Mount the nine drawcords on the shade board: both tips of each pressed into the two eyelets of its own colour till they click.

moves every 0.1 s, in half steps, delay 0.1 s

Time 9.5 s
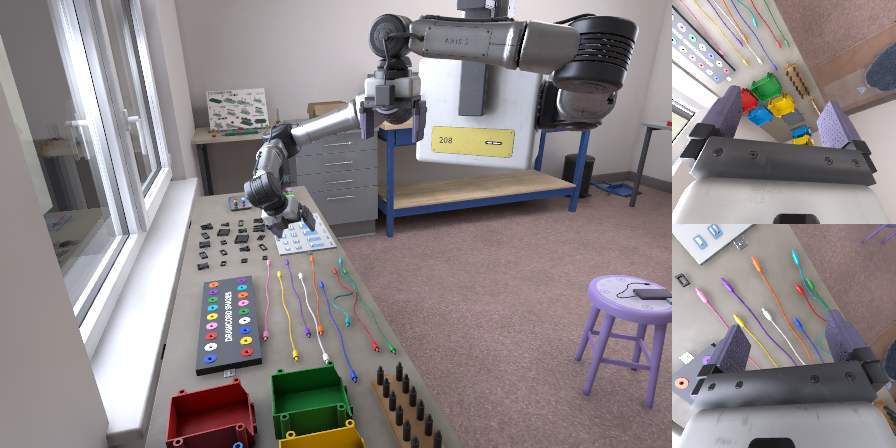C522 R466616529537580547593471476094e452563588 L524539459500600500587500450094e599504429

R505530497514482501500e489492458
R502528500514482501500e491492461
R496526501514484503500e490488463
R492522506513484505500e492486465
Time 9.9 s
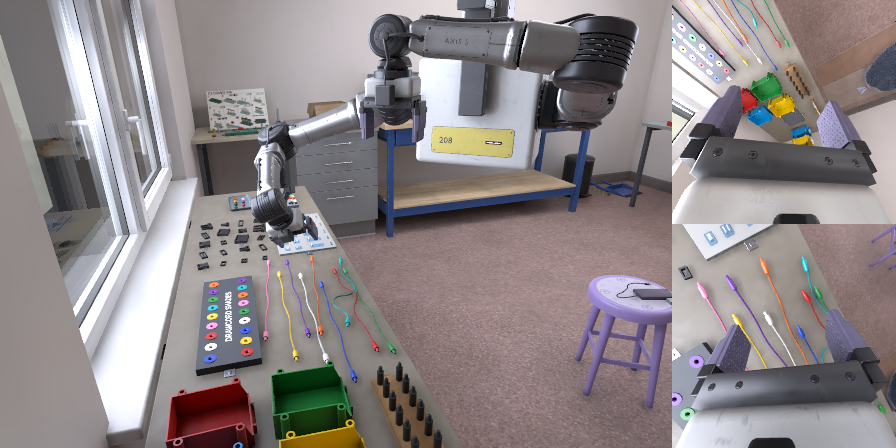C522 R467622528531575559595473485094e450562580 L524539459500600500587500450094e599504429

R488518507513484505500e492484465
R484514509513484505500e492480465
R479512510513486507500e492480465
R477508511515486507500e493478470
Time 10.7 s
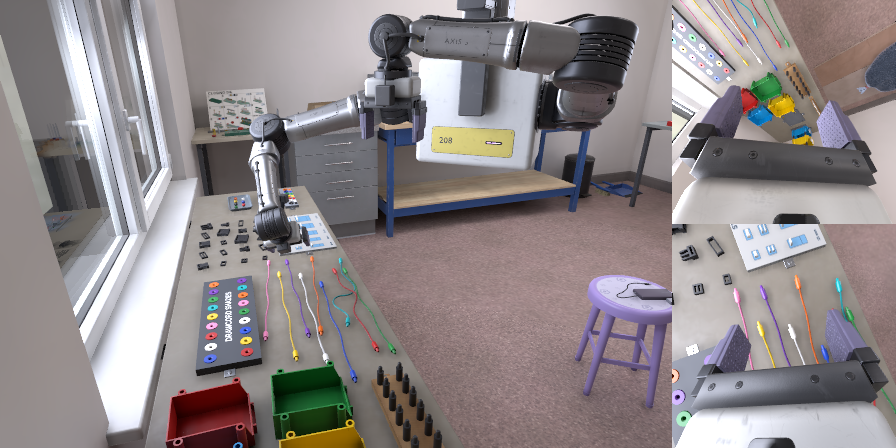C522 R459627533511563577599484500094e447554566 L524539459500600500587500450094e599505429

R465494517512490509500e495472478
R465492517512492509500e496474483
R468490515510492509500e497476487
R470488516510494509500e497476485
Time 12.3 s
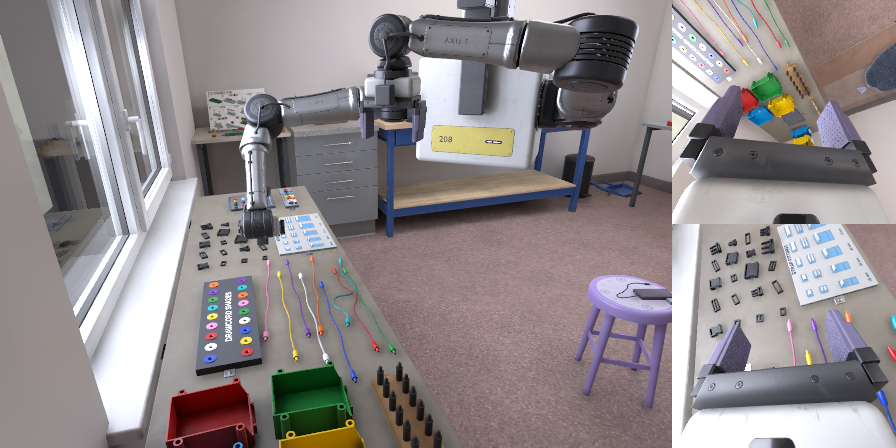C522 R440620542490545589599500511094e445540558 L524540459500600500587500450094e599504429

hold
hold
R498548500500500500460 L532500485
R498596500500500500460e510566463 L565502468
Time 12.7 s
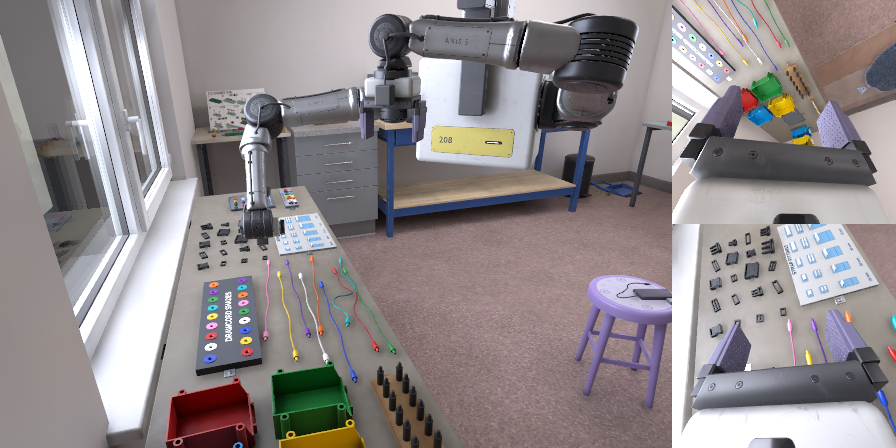C522 R439620542490545589599500511094e445540558 L524539459500600500587500450094e599504429

R504622499500500500460e518584459 L584502456
R506608499498500500460 L584500458
R500566502498500501460 L577498460
R496524501500500502460 L577500460
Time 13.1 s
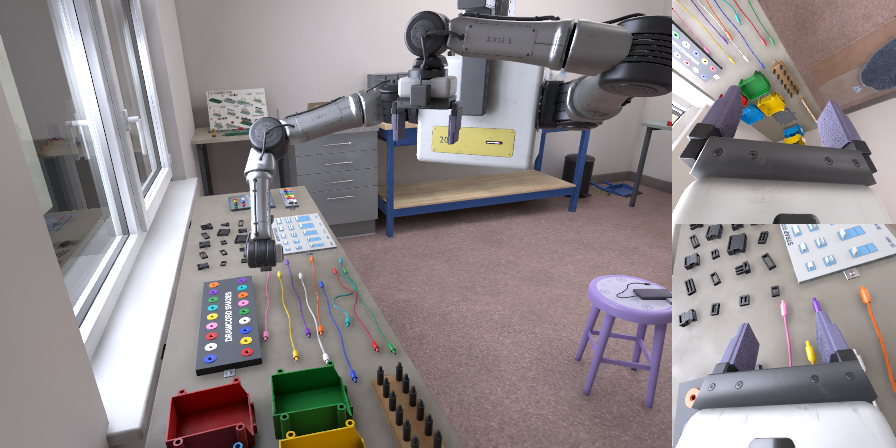C522 R440642542491545589599500511067e448554550 L540539450500600500587500450094e614506422

R498502500500500500464 L579500459
L581500459
L579500459
L579500459e587506495
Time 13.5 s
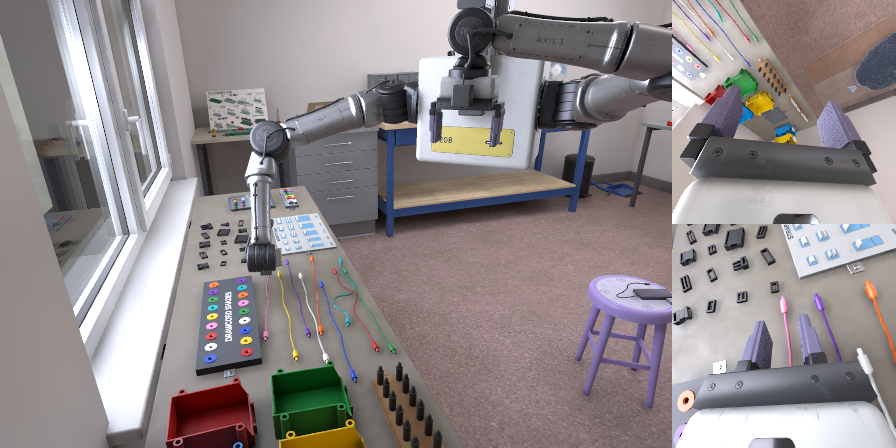C522 R439644542491545589599500511031e449556549 L557540442500600500587500450094e631508418

L579500459
L581500459
L579500459
L579500459
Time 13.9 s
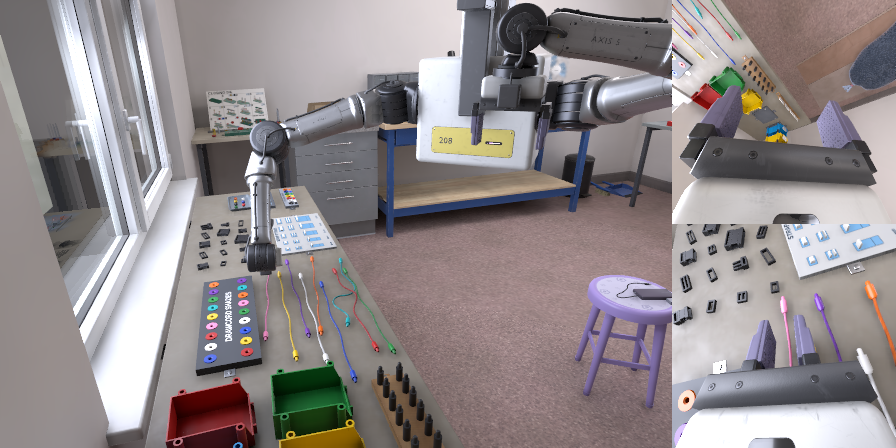C522 R439643542491545589599500511026e449556549 L573540433500600500587500450094e649510417

L579500459
L574500462
L547500476
L518500492
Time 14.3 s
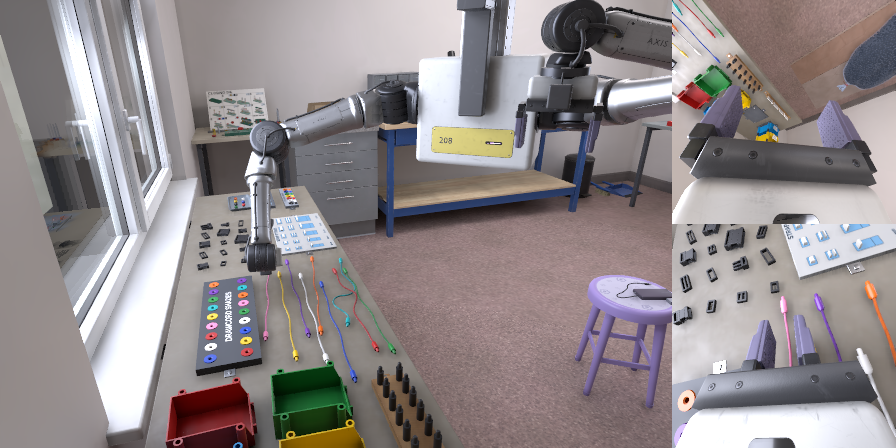C522 R440644542491545589599500511026e449556549 L588540425500600500587500450094e666514419

L500500500
hold
hold
hold
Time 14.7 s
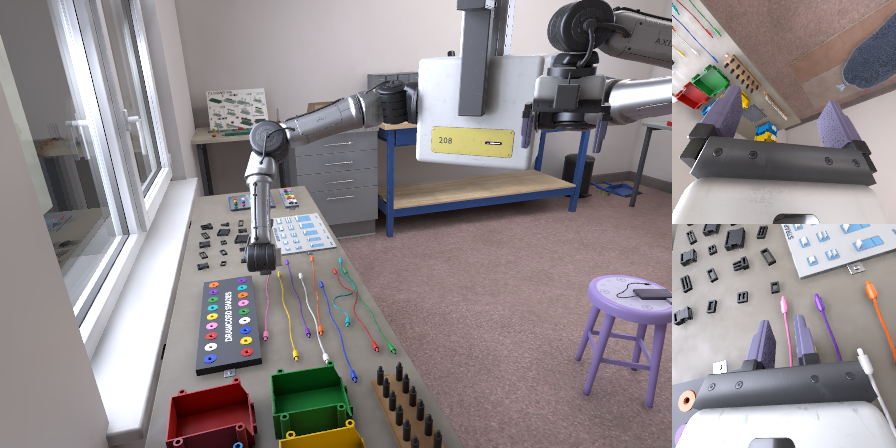C522 R439643542491545589599500511026e449556549 L589540425500600500587500450094e668515420

R495512540500494500500e496506534
R490522578500486500500e493508564
R490532590500484500500e496516571
R489534567500484500500e501518548
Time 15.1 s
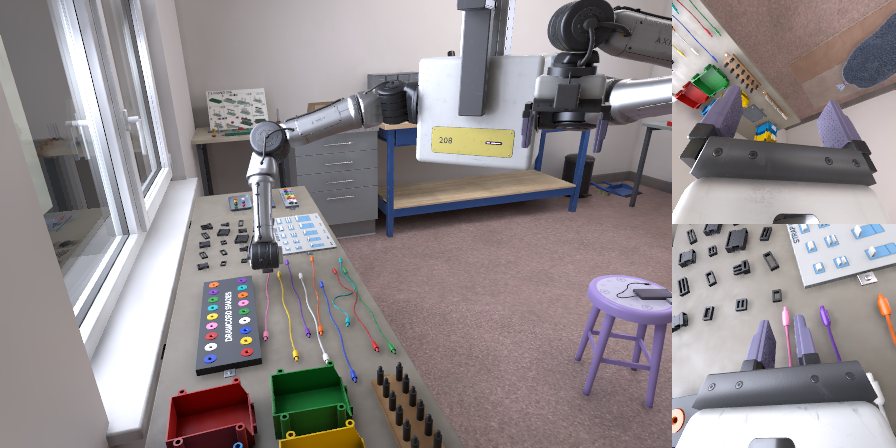C522 R438646552485545588599500517026e449557555 L589540425500600500587500450094e668515420

R490536533
R495532511
R498524501498498500500
hold
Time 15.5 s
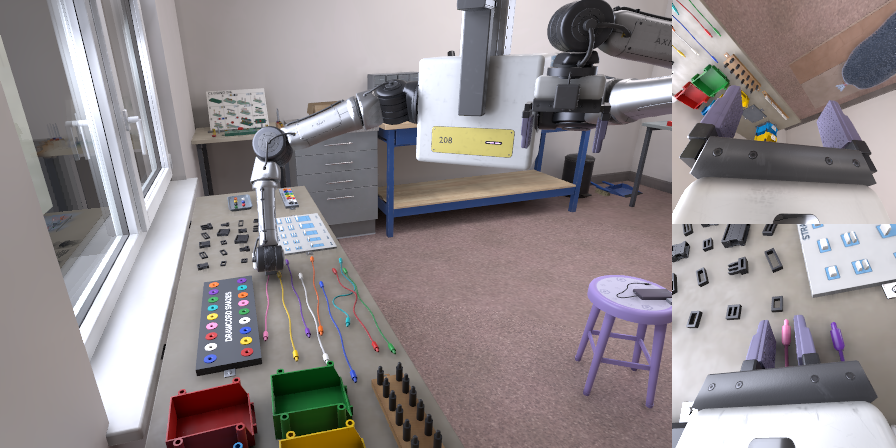C522 R437653559481545587598500522026e449562560 L589540425500600500587500450094e668515420

hold
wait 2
R500504500
R500498500498500501474
R500500498
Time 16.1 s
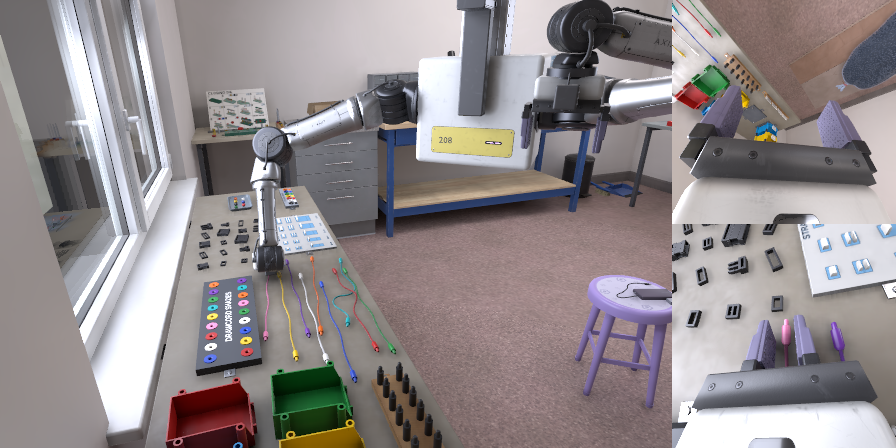C522 R437653559480545587598500522026e449562560 L589540425500600500587500450094e668515420

R500502498500500500500
hold
hold
hold
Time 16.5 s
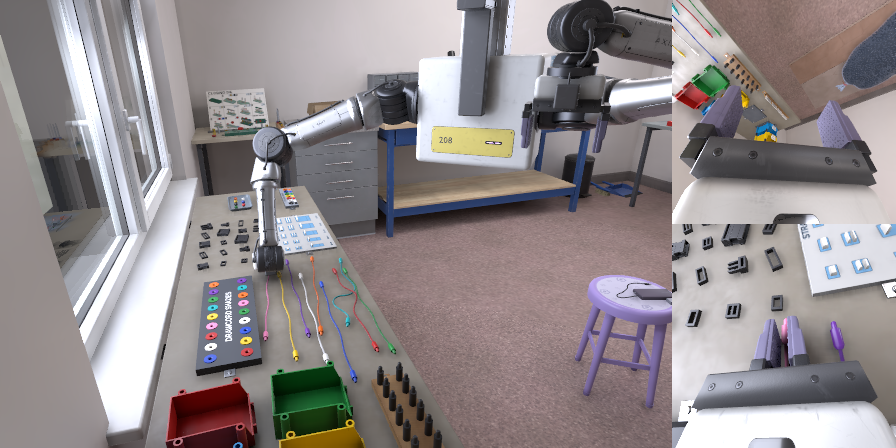C522 R437653558480545587598500522011e449562560 L589540425500600500587500450094e668515420

hold
R500472500
R501442502498502501500
R507424506493514504500
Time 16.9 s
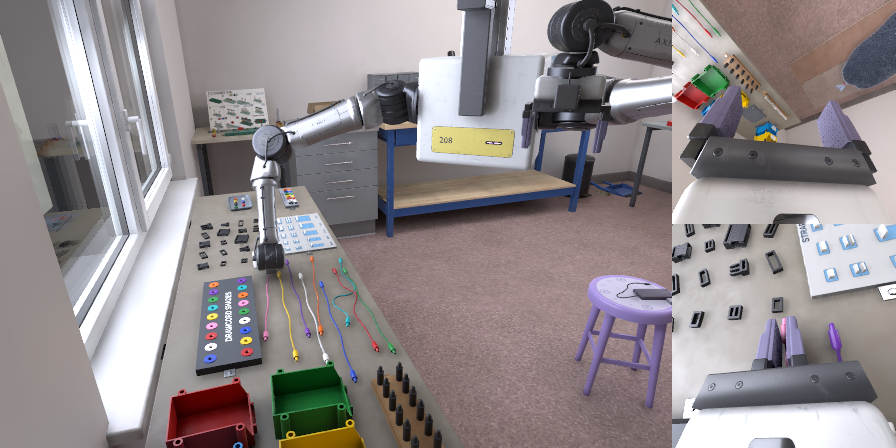C522 R437649558480546587598500522010e449561561 L589540425500600500587500450094e668515420

R514428509490528506500
R529432515488534507500
R543436518486536509500
R558440524485536511500
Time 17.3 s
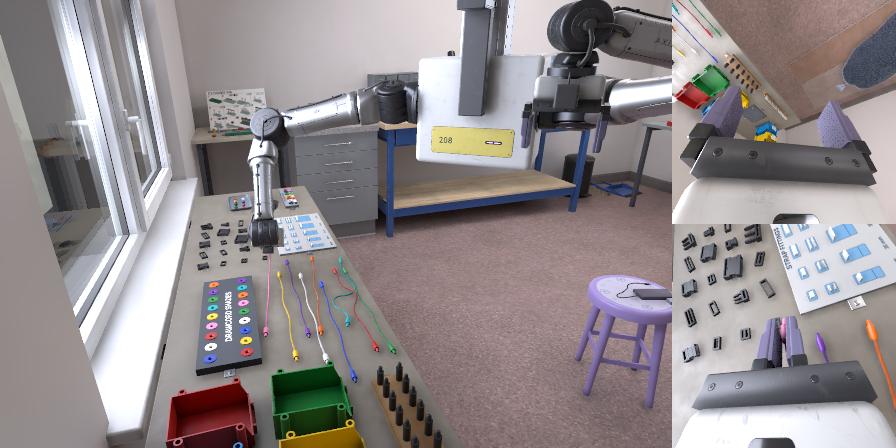C522 R441635560493552585600506504010e447551573 L589540425500600500587500450094e668515420

R572444527485534511500
R586448528485534513500
R597452524484532515500
R599458517484532517500
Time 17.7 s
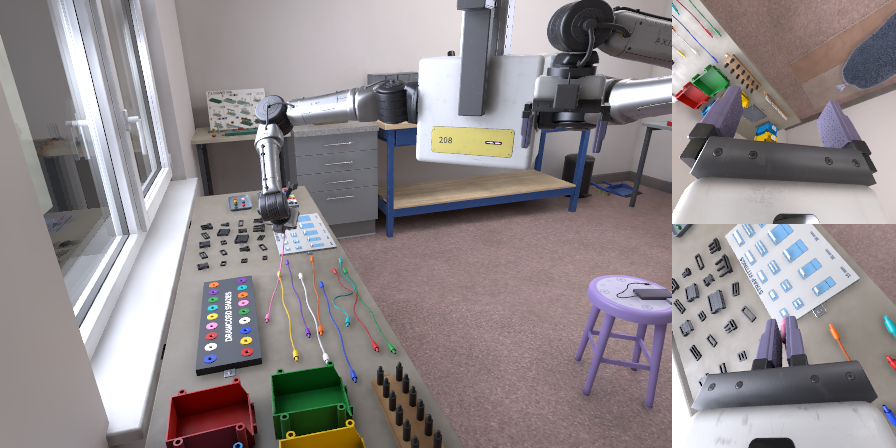C522 R456623566508562578597514479010e449544590 L589540425500600500587500450094e668515420

R594466503483530519500
R576474481481528520500
R557480460479526520500
R525490436479526522500
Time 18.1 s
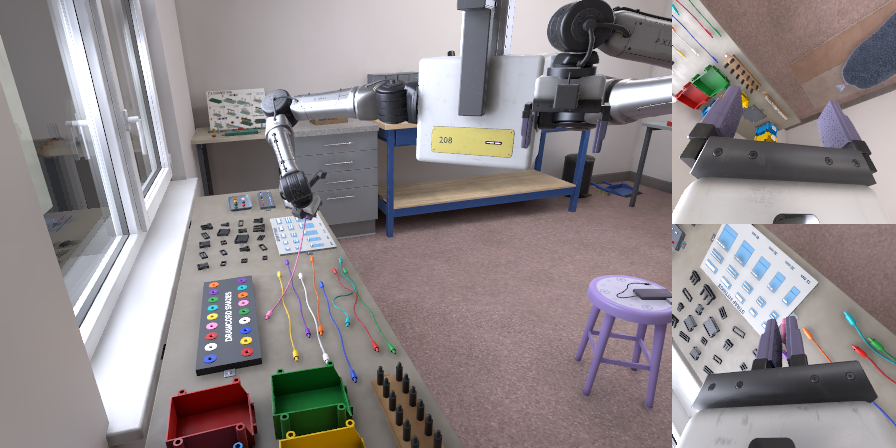C522 R474617565513573567588523458010e452540601 L589540425500600500587500450094e668515420

R497498417479524522500
R471504405478522524500e481496450
R456506404476518525500
R444510403473516527500
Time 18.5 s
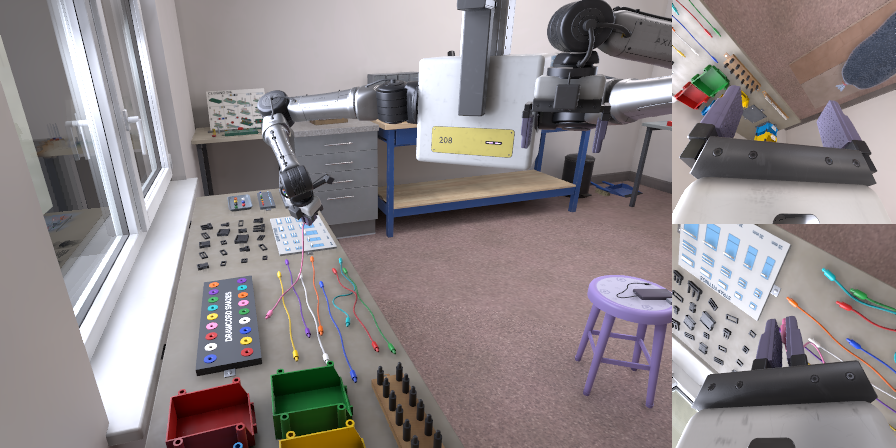C522 R472616548511584554575528441010e450540595 L589540425500600500587500450094e668515420

R440514406474514525500
R434518405474512525500
R431518406471510526500
R429518406469508526500
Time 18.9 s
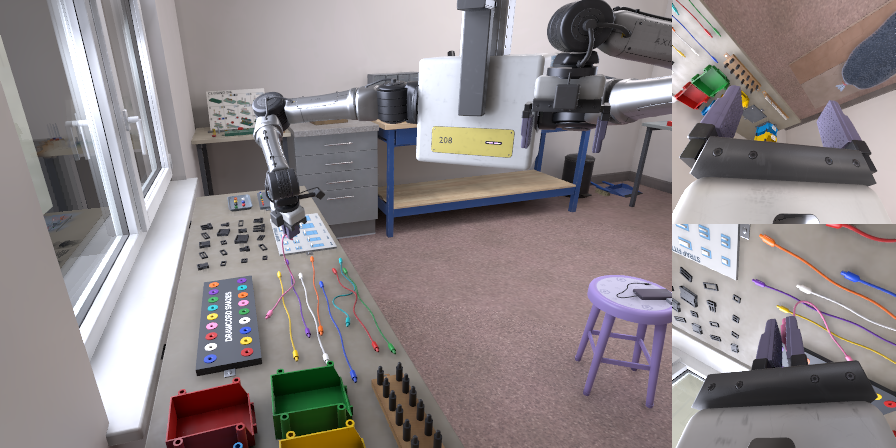C522 R459619528499593537564529428010e447540585 L589540425500600500587500450094e668515420

R427520409469506526500e493502457
R426520413467504525500e495504458
R427518417468502523500e497506469
R437518428466500523500e499508479
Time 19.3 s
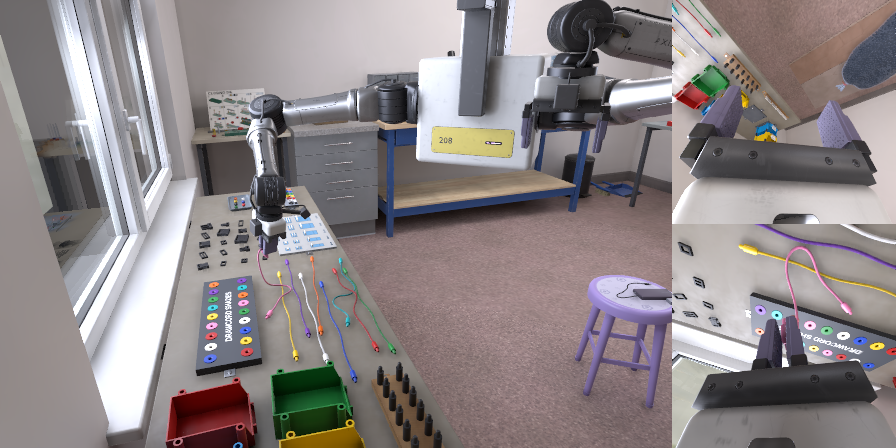C522 R445623510484597516555522420010e446541576 L589540425500600500587500450094e668515420

R446520440466498521500
R455528455464498521500
R464536467465498519500
R478552481465496519500
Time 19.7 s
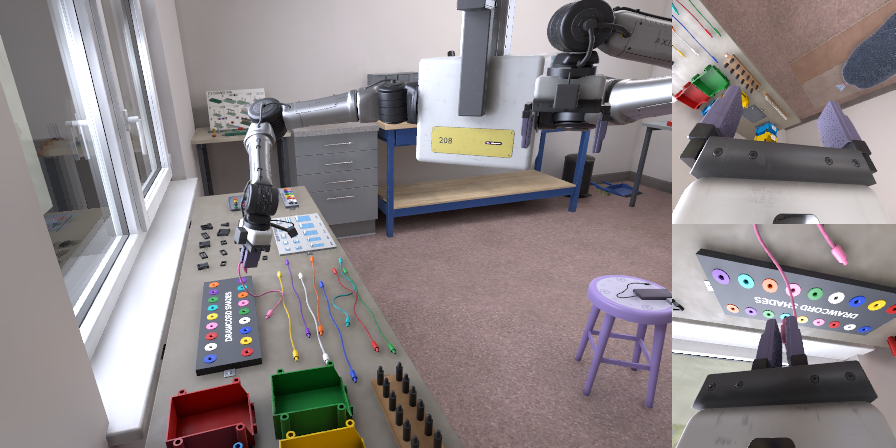C522 R434627498470595493553511416010e446543573 L589540425500600500587500450094e668515420

R488564491467494517500
R498566500477496509500
R501558502
R500546502498498501500
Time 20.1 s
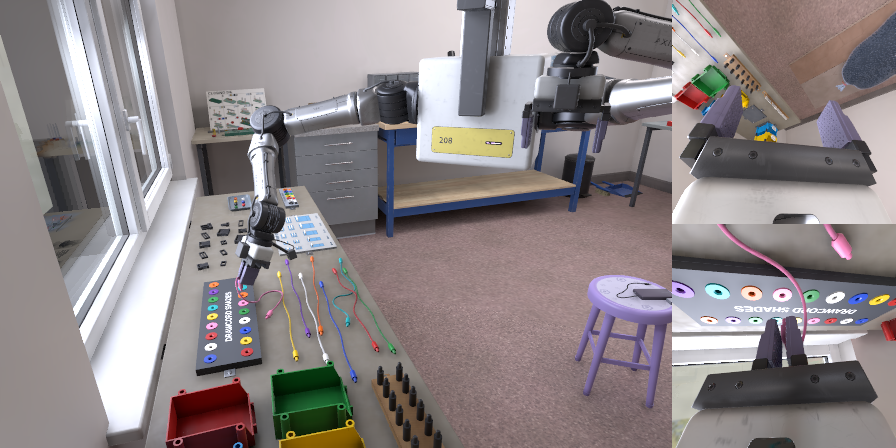C522 R432639496462589475554499416010e447549574 L589540425500600500587500450094e668515420

R500536502
R500520502
R501508502
R500500500
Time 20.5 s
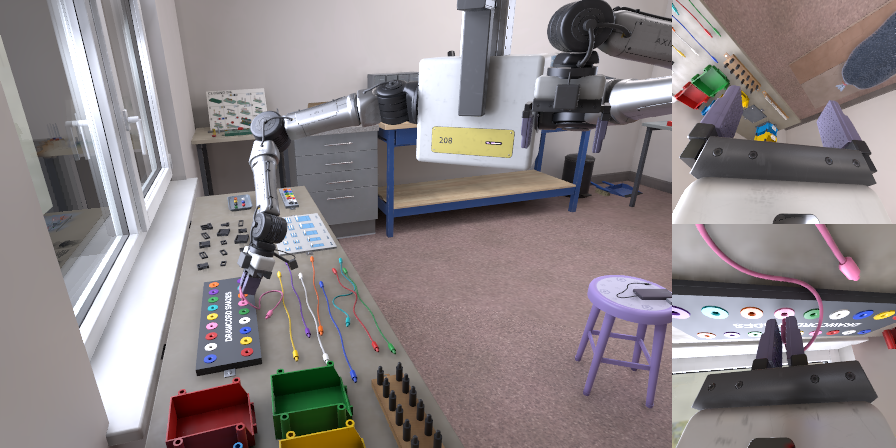C522 R432645496462589474555500417010e447553572 L589540425500600500587500450094e668515420

R500500500
R500502500
R500506500e499498494
R500512502e500500492
R500516502
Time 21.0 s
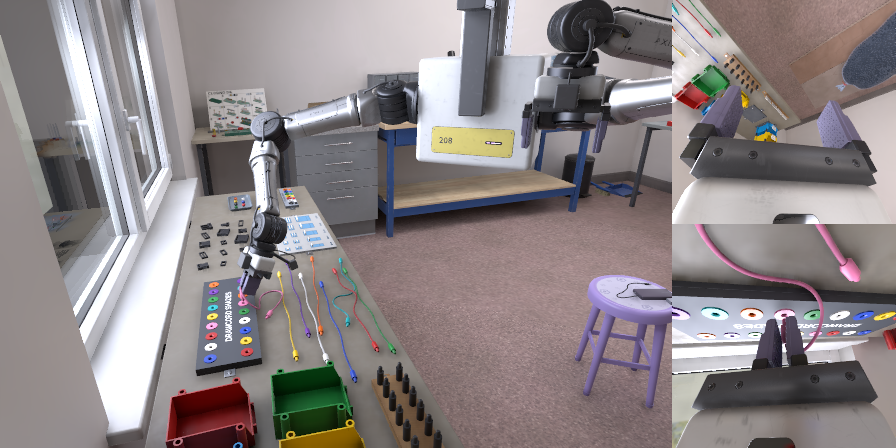C522 R432646496462589474555500417010e447553572 L589540425500600500587500450094e668515420

R503518505
hold
hold
R501506504
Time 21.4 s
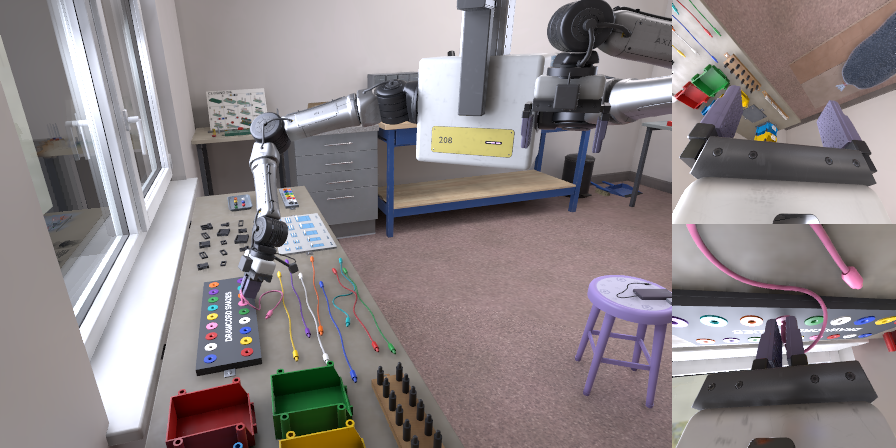C522 R432648496461588473555499417010e447554571 L589540425500600500587500450094e668515420

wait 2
R503512507
R504518509
R504524511
R506526512
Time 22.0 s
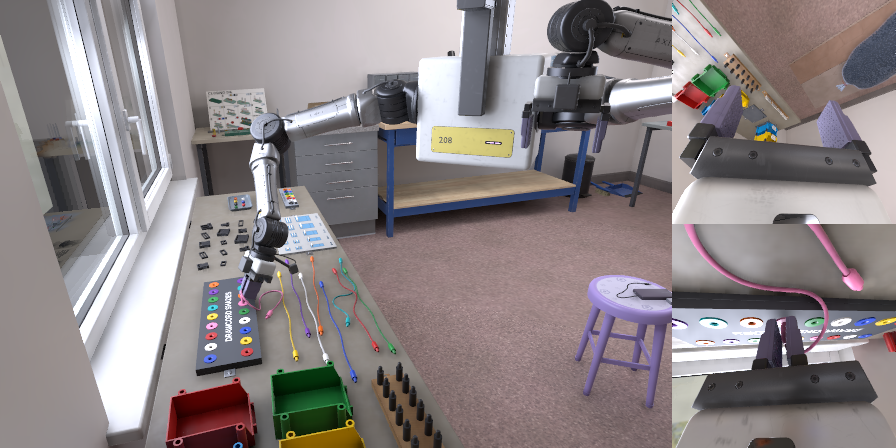C522 R432649496461588473555499417010e447555571 L589540425500600500587500450094e668515420

R506522512
hold
hold
R507526514
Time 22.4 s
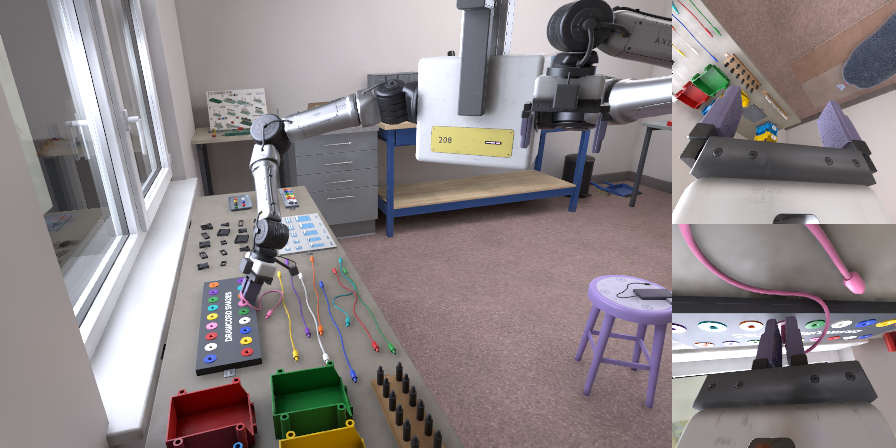C522 R432650496460587472556499417010e448555571 L589540425500600500587500450094e668515420

hold
R504514509
R499500504505502495516
R500496502
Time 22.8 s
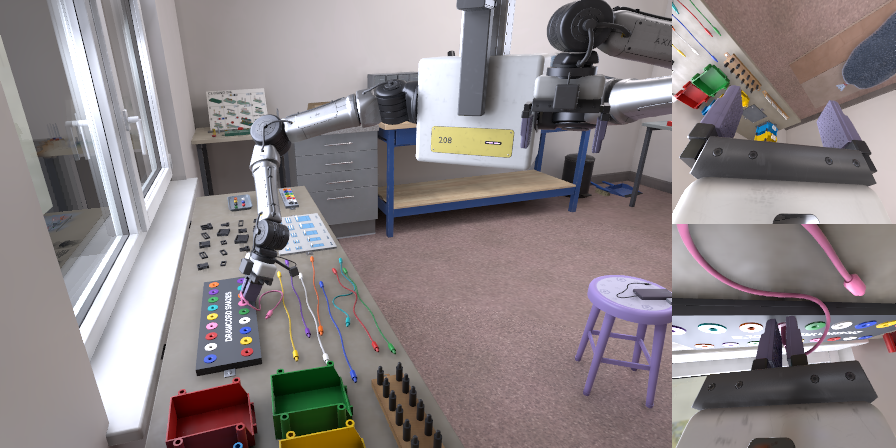C522 R432650496460588472556499417010e448556570 L589540425500600500587500450094e668515420

hold
hold
R500496502502500500500
hold
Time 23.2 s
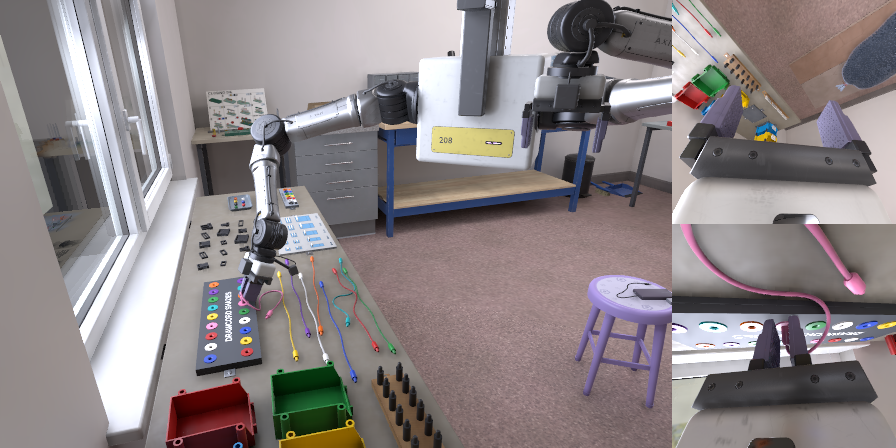C522 R432650496462589474555499416020e447555570 L589539425500600500587500450094e668515420

R502496500
R511476507
R521450515
R530428521
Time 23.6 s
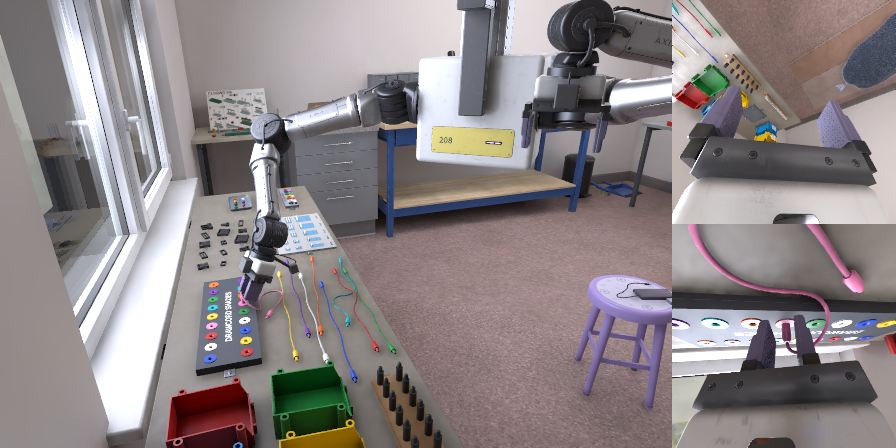C522 R433648497462589475555500417026e447554571 L589539425500600500587500450094e668515420

R532424522500498500500
R522448513501484502500e500470537
R509476504503470505500e499478520
R504494501502460509500
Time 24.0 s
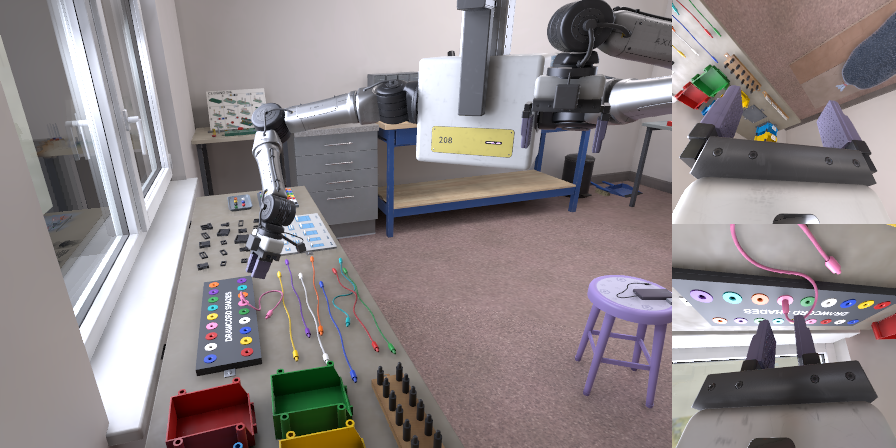C522 R438634501462589473558500419026e447548580 L589540425500600500587500450094e668515420

R502500500502460509500
R504502501502460511500
R506500499499460512500
R508500500499460512500
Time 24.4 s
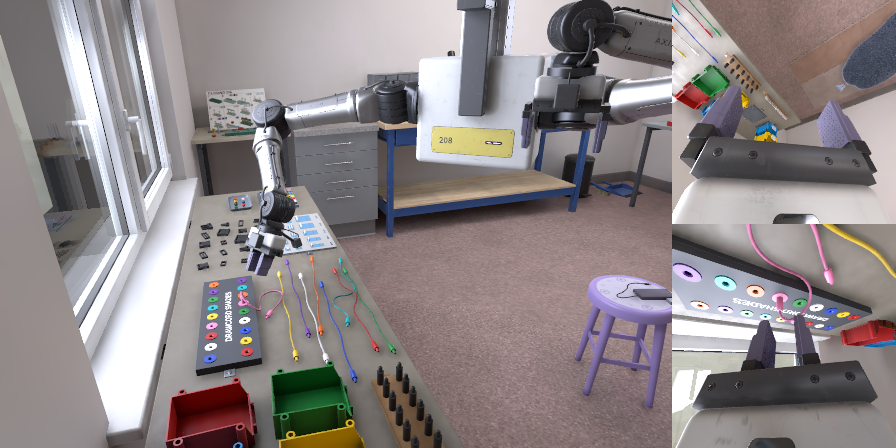C522 R439633501465587465578506438026e447546583 L589540425500600500587500450094e668515420

R508500502499462514500
R508500500496462516500
R510500500496462516500
R510502500496464518500
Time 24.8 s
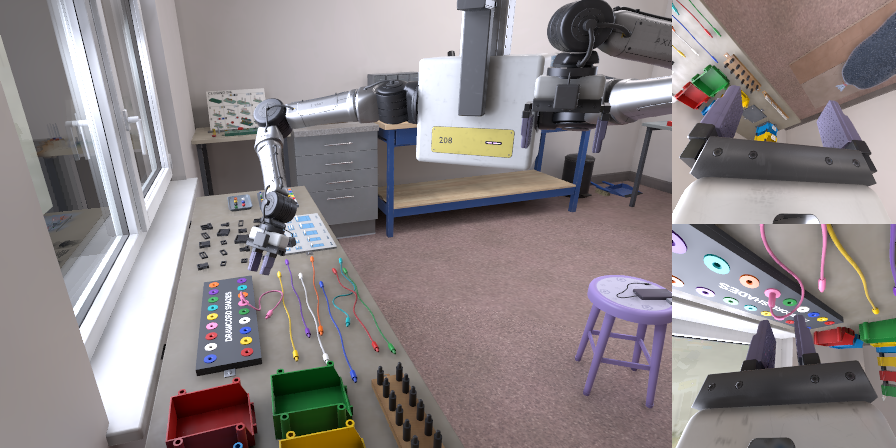C522 R440633501468583454591514462026e448546587 L589540425500600500587500450094e668515420

R510502502496464519500
R510500500496464519500
R510498500493466521500
R510500500493466521500
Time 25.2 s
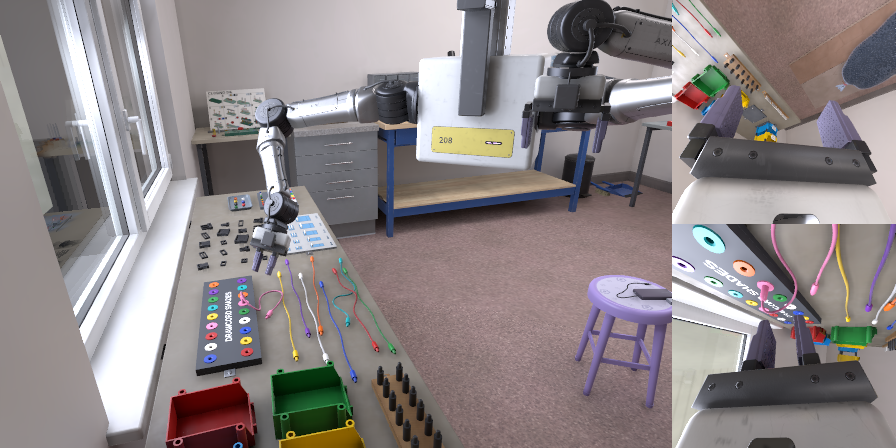C522 R443633501471577444596526486026e449546590 L589540425500600500587500450094e668515420

R510500500493468523500
R508500500492468525500
R510500500490468524500
R510500500490470524500
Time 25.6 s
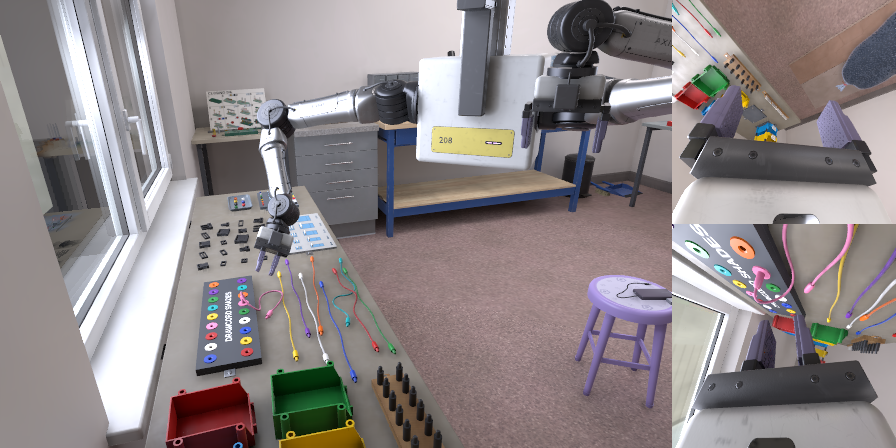C522 R445633501473569433591541506026e450547592 L589540425500600500587500450094e668515420

R510500500492472527500
R510500500491472529500
R510500500491474529500
R506500501494482517500
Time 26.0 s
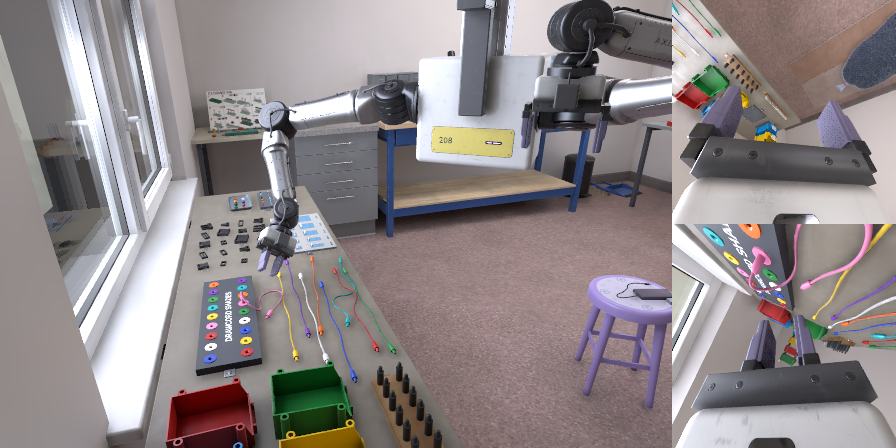C522 R447633501476560424578558521026e451549594 L589540425500600500587500450094e668515420

R502500500
hold
hold
R504500499495490513500e499502496
